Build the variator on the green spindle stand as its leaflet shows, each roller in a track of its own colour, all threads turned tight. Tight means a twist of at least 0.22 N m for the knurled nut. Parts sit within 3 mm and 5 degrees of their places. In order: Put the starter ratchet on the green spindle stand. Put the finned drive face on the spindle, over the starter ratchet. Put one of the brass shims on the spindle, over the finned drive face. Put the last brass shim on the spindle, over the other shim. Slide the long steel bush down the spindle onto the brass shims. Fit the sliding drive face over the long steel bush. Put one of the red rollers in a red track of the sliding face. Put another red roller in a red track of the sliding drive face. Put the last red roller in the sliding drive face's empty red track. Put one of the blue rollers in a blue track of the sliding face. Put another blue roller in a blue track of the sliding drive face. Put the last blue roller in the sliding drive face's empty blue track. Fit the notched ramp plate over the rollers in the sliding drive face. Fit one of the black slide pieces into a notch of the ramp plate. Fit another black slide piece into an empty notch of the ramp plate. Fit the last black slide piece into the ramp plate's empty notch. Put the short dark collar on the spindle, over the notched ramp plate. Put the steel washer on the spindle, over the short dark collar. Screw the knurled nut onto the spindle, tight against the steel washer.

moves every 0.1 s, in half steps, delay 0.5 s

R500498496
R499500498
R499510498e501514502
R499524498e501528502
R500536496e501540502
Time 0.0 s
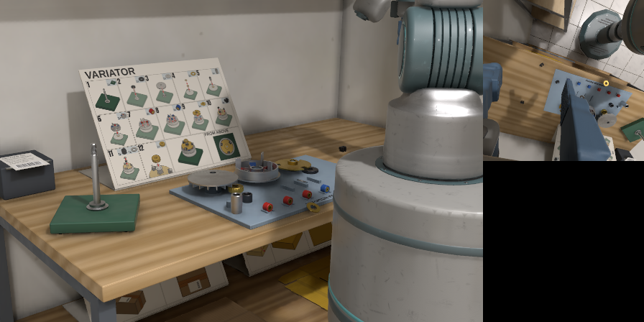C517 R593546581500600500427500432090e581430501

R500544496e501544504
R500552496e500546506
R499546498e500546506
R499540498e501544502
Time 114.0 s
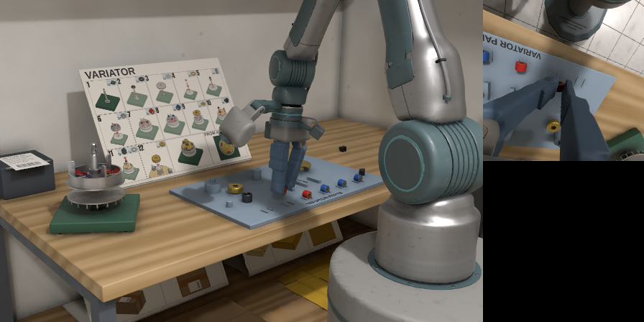C517 R519606544492599492432488428011e555470495

R387452485499430503500
R385452486499430503500
R385452486500430500500
R385452486500430500500
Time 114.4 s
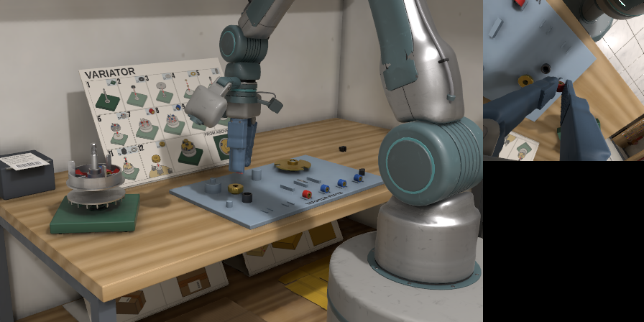C517 R496594541497599490467489406011e548470492

R385452486499430503500
R384458487499432503500
R385466486501434502500
R391484488501440502500
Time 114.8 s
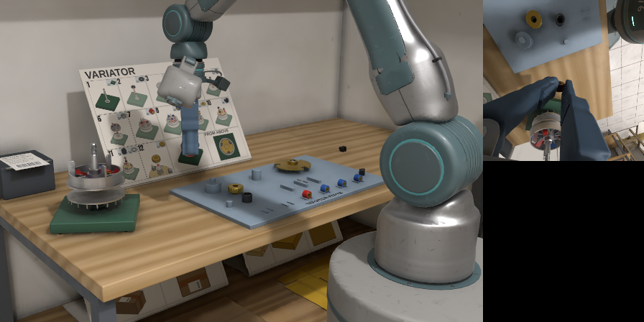C517 R472584538502599489518489402011e536475492

R402502490501448502500
R424524493501460502500
R447538495501472502500
R469552497501484502500
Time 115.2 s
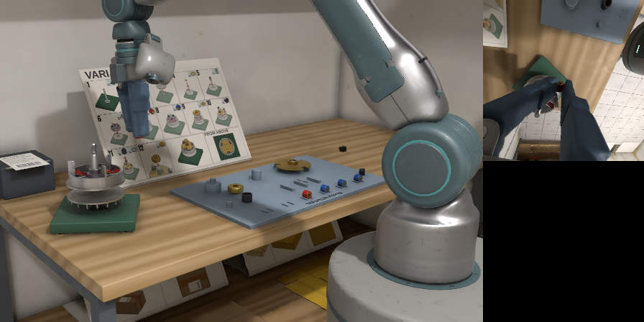C517 R447574535507599491564488424011e521483493

R482558498501492502500
R494556500
R501546502
R504526500500500500500
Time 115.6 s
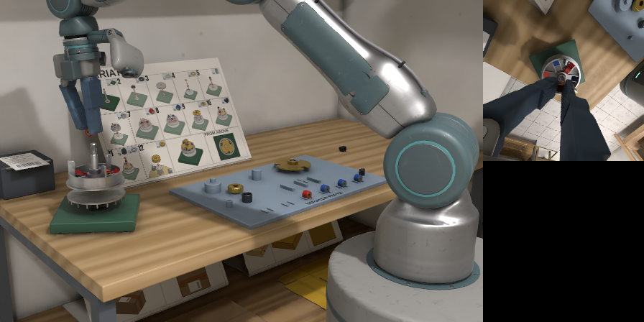C517 R426574532511599495588488454011e505497495

hold
hold
hold
hold
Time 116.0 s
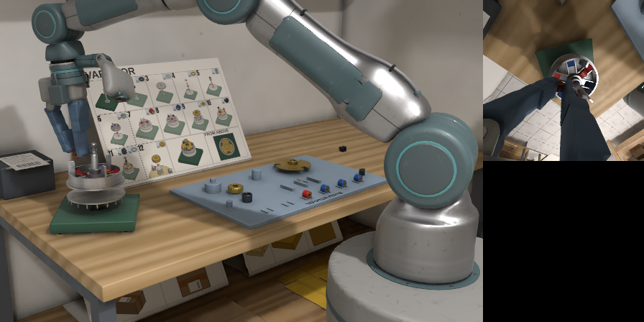C517 R421586531511599496591489461011e500504495

hold
R504498500
R507496502
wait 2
R502498499
hold
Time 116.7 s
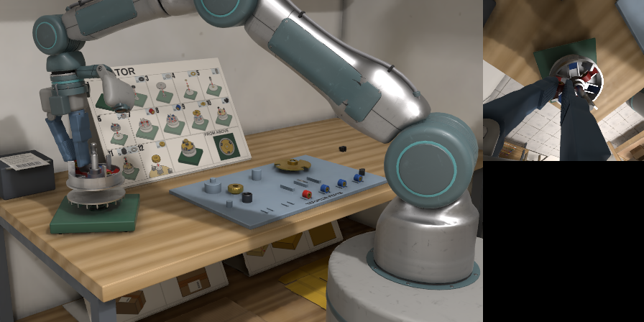C517 R421590531511599496591488461011e499505496

hold
hold
hold
hold
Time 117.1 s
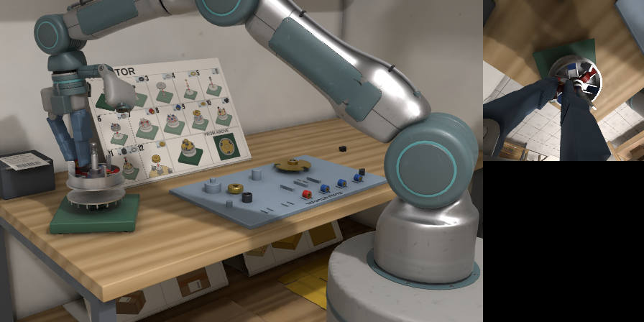C517 R421590532511599496591488461011e500504496

hold
R506502498
R506508498
R506512500
R504510500
hold
R504500499
hold
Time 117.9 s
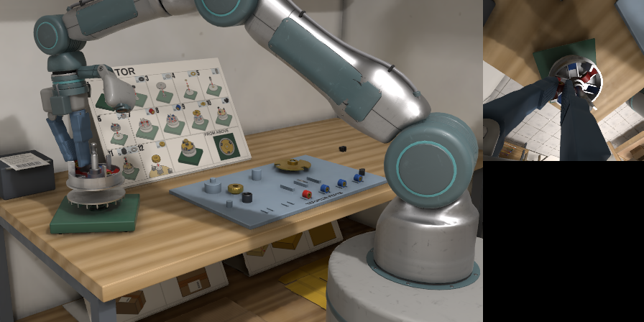C517 R421590532511599496591488461011e500504496

hold
R504498499498500501508
hold
hold
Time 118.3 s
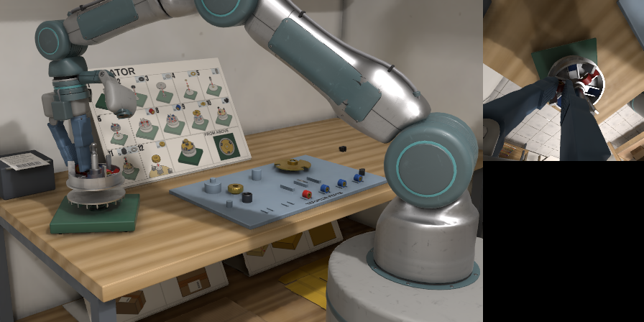C517 R422592532511599496591488461011e499505496

hold
hold
hold
R504478500
R504454500
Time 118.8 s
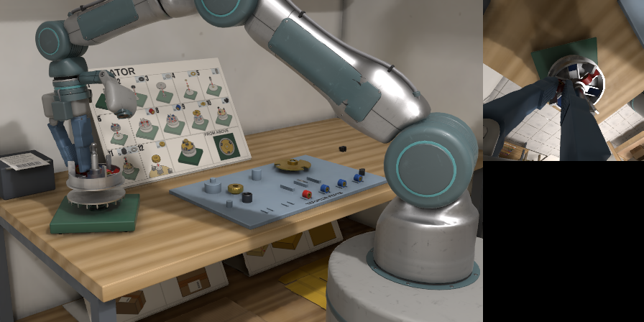C517 R422593531511599495591488461014e500505496

R513418501501504502500
R527400505501510502500
R559408509500524500500
R591434514499540498503
R613470521499552498500
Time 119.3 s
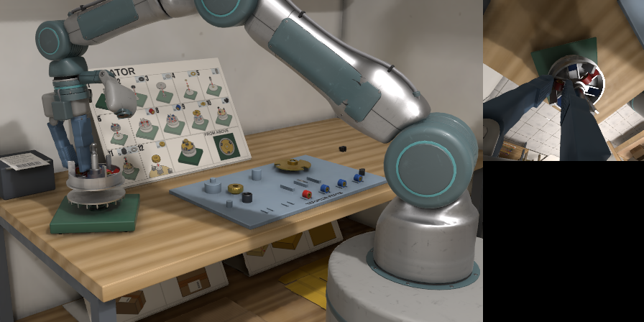C517 R422592531511599495591488461019e500504496

R624500523500558500500
R626524522500562500500
R624534521499562498500
R622540522499564498500
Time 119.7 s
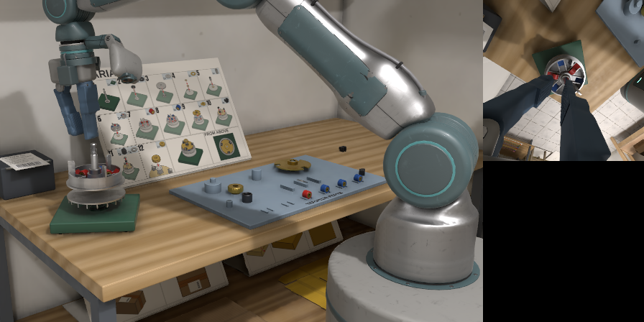C517 R428574533509599495588489453019e507496495

R622540522499564498500
R624538521499564498500
R622540522500564500503
R619542521500566500500
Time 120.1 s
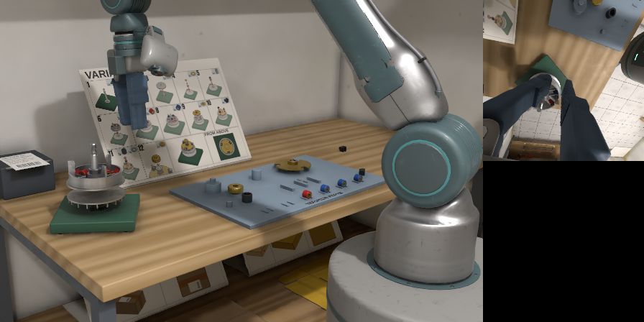C517 R452573537506599491562490422022e525481493

R619540521499564498500
R620540523501562497500
R620542523501562497500
R619542521502558499500
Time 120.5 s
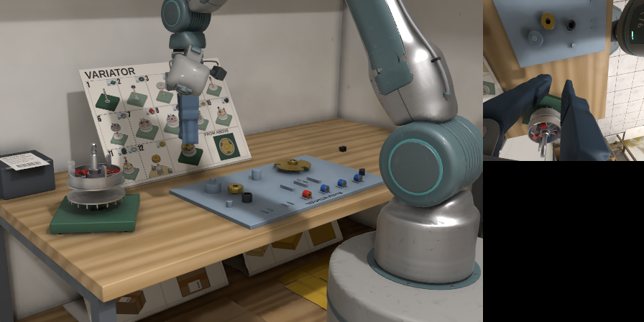C517 R478582543502599489519489403022e540474493

R615542520502554499500
R597538519501546497500
R578536513499536498500
R556532511501524497500
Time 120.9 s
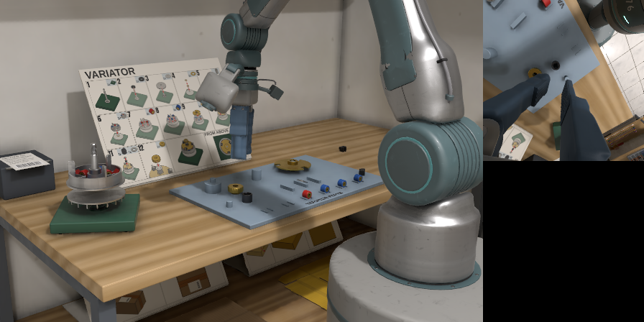C517 R503591548496599489472488405025e551470493

R539528507501516497500
R520516503
hold
hold
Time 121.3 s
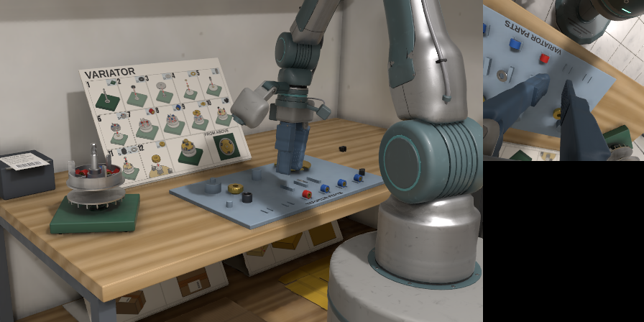C517 R526600552492599491437488424025e559469496

R499498498
hold
hold
R499498496
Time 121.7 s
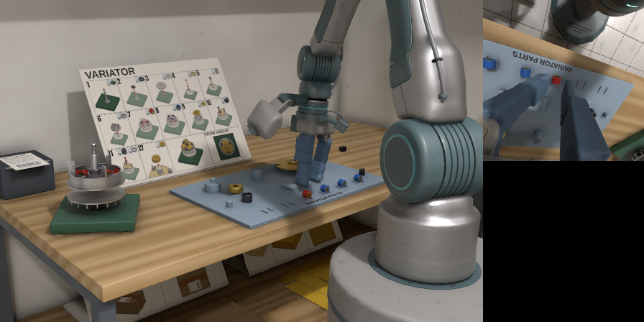C517 R535606554491599492427488433025e562471500

R497498497
R497498497
hold
hold
hold
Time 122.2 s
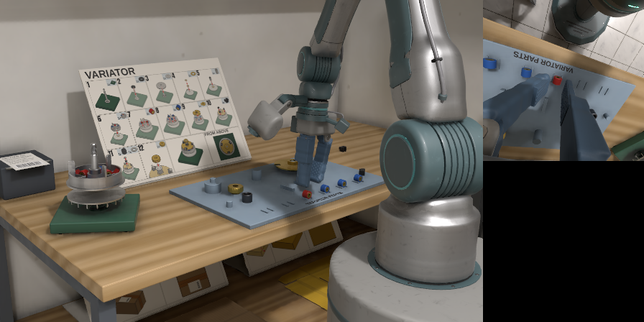C517 R535607554492599492427488432025e561471500

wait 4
R501508497500506500500
R502518499500512500500
R502522499500510500500
R502520499
R502518499
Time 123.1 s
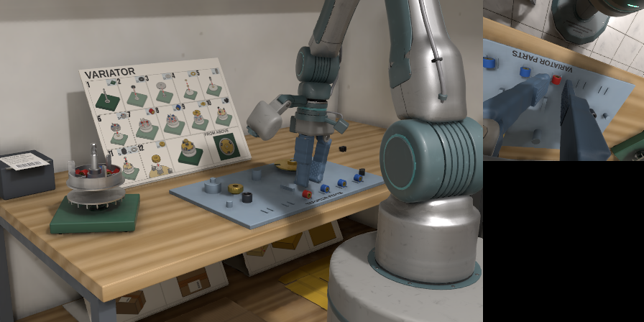C517 R535607554492599492427489432025e561471500

R502514499
R502508499
hold
hold
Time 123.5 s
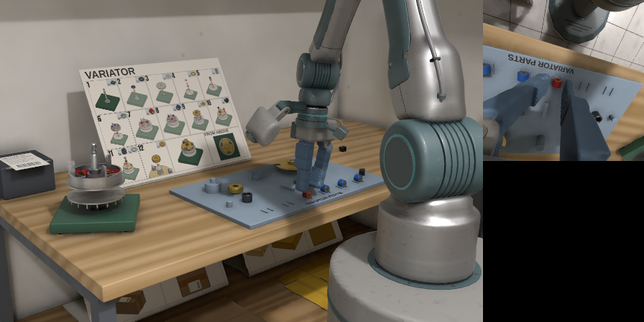C517 R535611555491599492423488437025e561472502

hold
hold
R499496498500500500484
hold
